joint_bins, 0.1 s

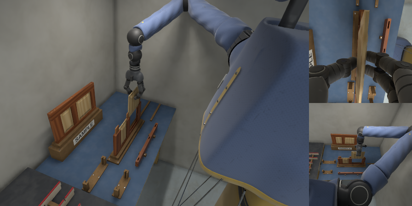R joints 110 52 -126 124 -67 1 -20, 598 -311 327, -3 0 -100, -100 2 3, 9, tips 0 -16 176, 15 16 177, -15 16 178. Torso joints 927. Base. Camera 246 601 972, 19 -80 -58, -95 -30 11

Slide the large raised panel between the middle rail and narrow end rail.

120 129 132 126 127 123 126 0 128 128 128 128 128 128 128 128 128 128 128 128 128
